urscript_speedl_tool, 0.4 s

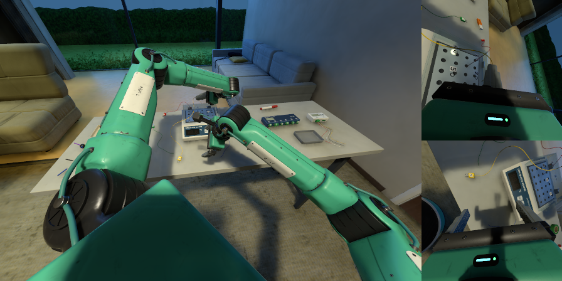R -18 390 424, -40 79 46, 8 -47 88, 110. L -70 354 746, -82 44 37, 4 -60 80, 0. Camera 513, 0 67 74, 100 0 0

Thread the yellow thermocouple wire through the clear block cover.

speedl(in_tool([0.000, 0.000, 0.000, 0.00, 0.00, 0.00]), a=5) # right
rq_move(0) # right
speedl(in_tool([-0.004, 0.002, 0.003, -0.15, 0.04, 0.22]), a=5) # left
rq_move(255) # left
